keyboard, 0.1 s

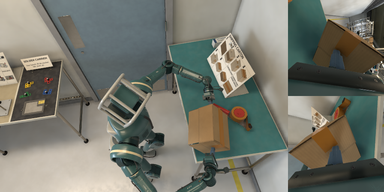R 283 1308 387, 31 37 88, 32 83 -46, 0. L 320 1309 660, 6 37 -93, -44 -82 -36, 0. Base. Camera 1468, -10 85 52, 99 11 0

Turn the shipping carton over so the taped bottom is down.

R> d1 f7 w1 i1 j6 L> f7 w1 i1 j6
